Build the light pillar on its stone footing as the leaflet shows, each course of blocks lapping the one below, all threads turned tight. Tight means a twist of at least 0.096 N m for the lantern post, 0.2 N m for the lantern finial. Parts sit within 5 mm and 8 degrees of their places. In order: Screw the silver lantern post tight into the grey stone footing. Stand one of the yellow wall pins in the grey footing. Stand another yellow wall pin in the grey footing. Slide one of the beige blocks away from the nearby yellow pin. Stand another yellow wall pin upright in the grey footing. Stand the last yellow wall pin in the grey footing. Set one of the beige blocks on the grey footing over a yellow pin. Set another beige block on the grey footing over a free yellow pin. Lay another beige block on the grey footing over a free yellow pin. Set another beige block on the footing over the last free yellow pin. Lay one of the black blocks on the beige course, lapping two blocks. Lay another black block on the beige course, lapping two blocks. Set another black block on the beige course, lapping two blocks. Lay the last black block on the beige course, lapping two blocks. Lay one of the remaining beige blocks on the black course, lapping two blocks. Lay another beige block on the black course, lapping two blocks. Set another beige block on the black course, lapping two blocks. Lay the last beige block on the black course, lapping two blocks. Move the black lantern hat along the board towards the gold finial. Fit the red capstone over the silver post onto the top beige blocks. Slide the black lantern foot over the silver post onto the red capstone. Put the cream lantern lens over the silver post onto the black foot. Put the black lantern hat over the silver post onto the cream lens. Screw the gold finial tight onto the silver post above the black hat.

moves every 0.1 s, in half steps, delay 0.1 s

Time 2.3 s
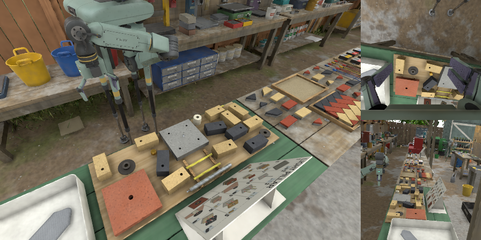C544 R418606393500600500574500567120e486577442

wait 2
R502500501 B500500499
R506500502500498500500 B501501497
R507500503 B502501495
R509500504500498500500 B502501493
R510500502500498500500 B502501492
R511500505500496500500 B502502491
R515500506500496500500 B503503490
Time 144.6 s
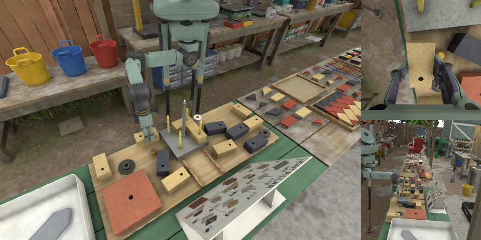C544 R462651380500600500544500410054e442603467

R563400483500496500500
R580402480500494500500
R590402477500494500500
R595418475500494500500
R605434473499494502500
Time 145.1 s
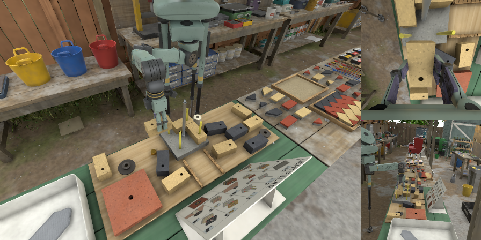C544 R483627374500600500548500412054e456591457

R616462473499494502500
R615484479498494499500
R585504499498496499500
R552510515
R519508517500500500500
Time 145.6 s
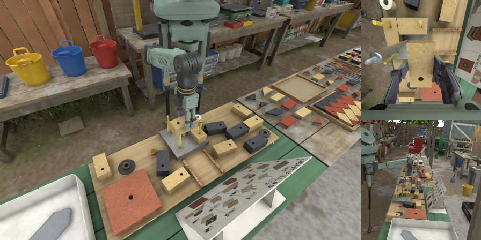C544 R508624372500600499552500415054e468589449

hold
R499498502
hold
hold
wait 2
R497500501
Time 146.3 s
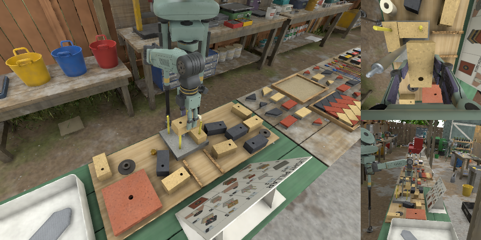C544 R508624373500600500552500415054e467589449

R497508501
R499518502
R500534500
R500546500
R500560500
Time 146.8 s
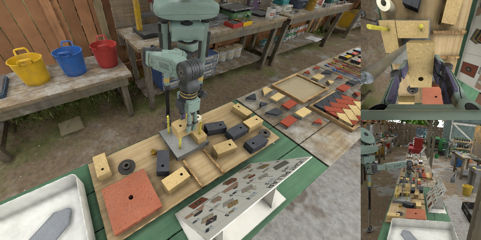C544 R508632373500600500552500415054e465593449

R499568502
R499572502500498500500
R499572502
R500566500
R500556500
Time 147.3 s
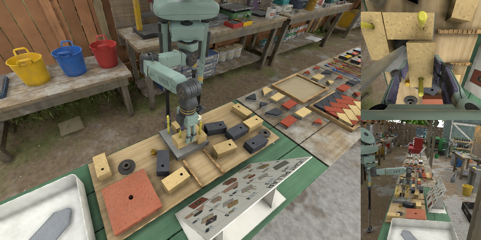C544 R508652373500600500553500415054e461602449

R502538501
R500522500
R499508502
hold
hold
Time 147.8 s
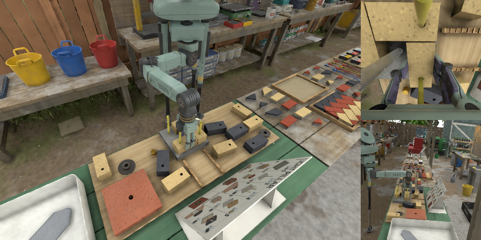C544 R508658373500600500553500415054e460605449

hold
R500500500500500500510
R500500500500500500507
hold
hold
R500486500
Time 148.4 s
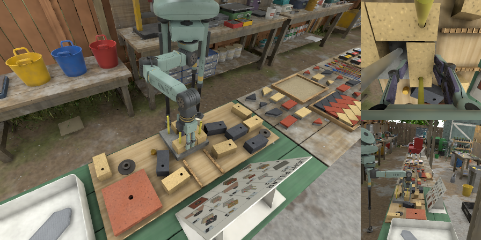C544 R508658373500600500553500415061e460605449

R500458500
R508444492500520500509
R516452477500552500500
R526470465500576500500
R532488461500590500500
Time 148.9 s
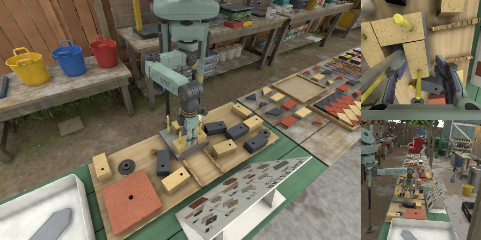C544 R510648370500600500531500405069e463600448

R534498465500596500500
R538502471500600500500
R543502481500598500500
R545502491500598500500
R545502495498598499500
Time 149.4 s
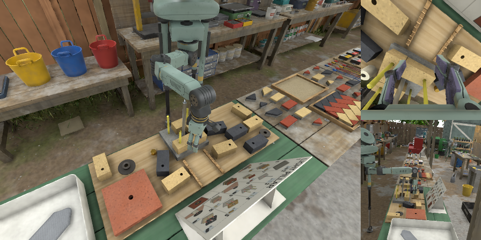C544 R520648362500600501446501416070e476598441

R548502501498598499500
R550502504500600500500
R551502508500598500500
R550502510500598500500
R551502513500596500500
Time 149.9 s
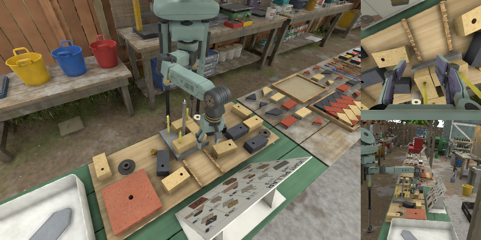C544 R533648363500600500401500489070e483596439

R553504514500598500500
R553504514500598500500
R553506514500598500500
R553512514500598500500
R544522510500582500500
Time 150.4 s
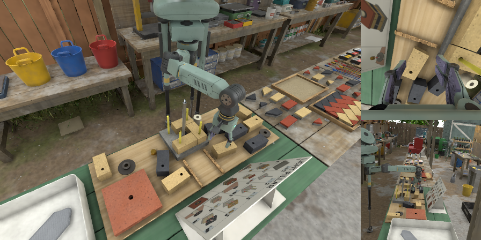C544 R548650367500600500436500577070e492593437

R532534507500558500500
R517532505500536500500
R507516503
hold
hold
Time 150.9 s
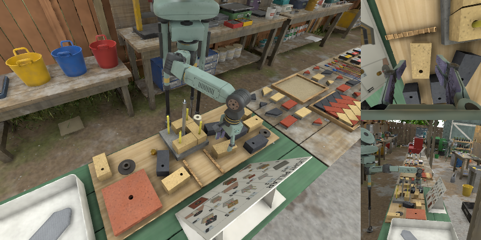C544 R553655368500600500461500592070e494594436

hold
hold
R500524500
R502548501499500497500
R502552501
R500538500500500500460
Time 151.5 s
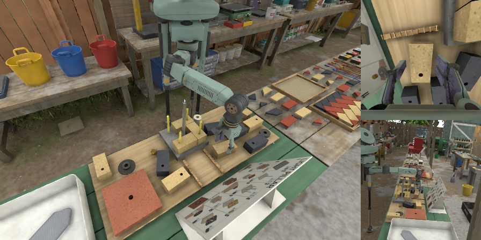C544 R553662368501600500461500592070e493596436

R500522500500500500460
R500508500500500500460
R500500500500500500460
R500498500500500500460
R500498500500500500490
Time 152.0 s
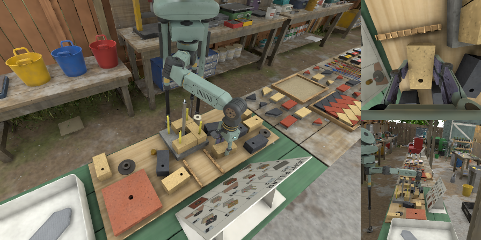C544 R553666368501600500461500592054e492599435

R500498500500500500490
R500498500500500500490
R500494500
R500472500
R500444500
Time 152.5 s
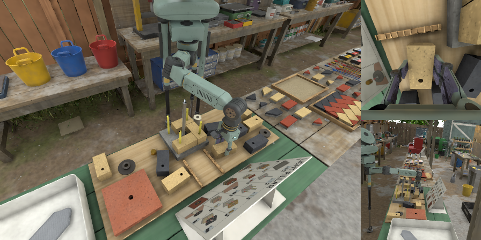C544 R553665368500600500461500592054e492598436

R494420500498494499500
R483410499500486500500
R460404496500472500500
R441402495500456500500
R427400493500444500500
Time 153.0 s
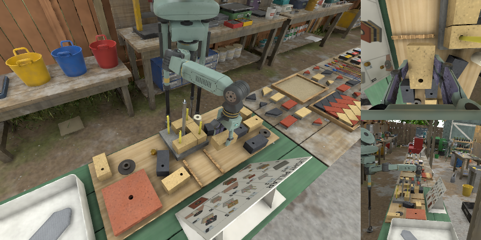C544 R545642368500600500443500582054e490589439

R422402493500440500500
R416406493500436500500
R412414493500436500500
R402426491500434500500
R394444490500434500500
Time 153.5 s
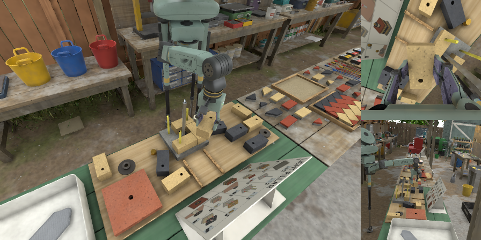C544 R526620366501600500410500543054e486583443

R387468491498434499500
R379486499497434501500
R380498521499434502500
R396506545502436501500
R432522569500436500500
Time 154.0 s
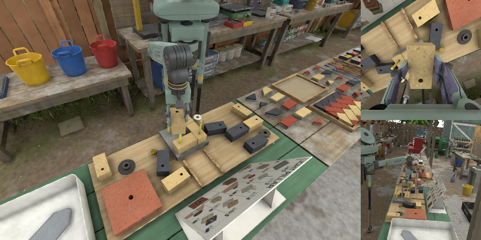C544 R493616369500600499402500479054e468582452

R474536582500442500500
R502538572502456501500
R514530549503474499500
R513518525503488499500
hold
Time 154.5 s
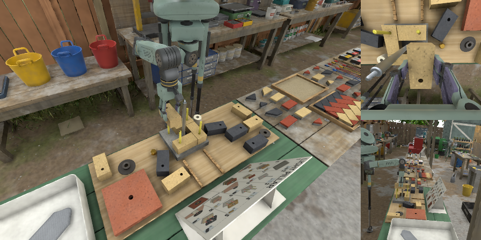C544 R491625384501600499415500448054e452586463

hold
R502496501
hold
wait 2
R502496501
R502500501501500503500
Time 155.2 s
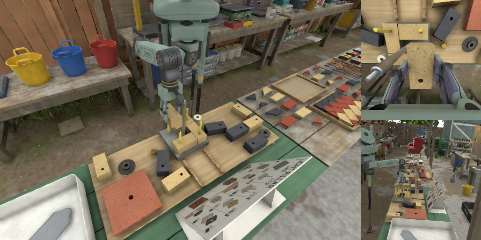C544 R491625384501600500415500448054e452586463

R502508501
R502518501
R500536500
R500552500
R499564502
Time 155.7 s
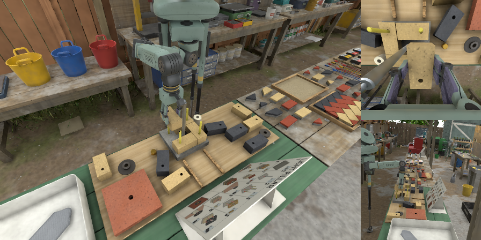C544 R491631384499600500415500448054e452587463

R500568500
R499570502
R499568502
R499562502
R500552500
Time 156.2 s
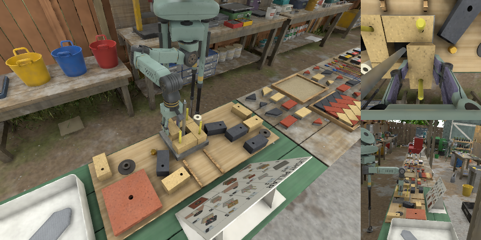C544 R491652384500600500415500448054e447597463

R500536500
R500522500
R499508502
hold
hold
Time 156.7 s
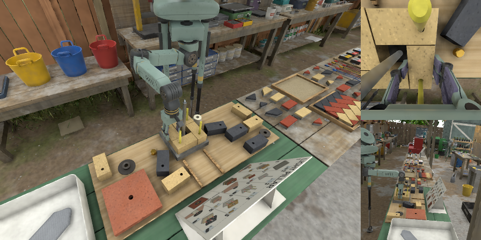C544 R491658384500600500415500448054e446600462

hold
hold
hold
hold
hold
hold
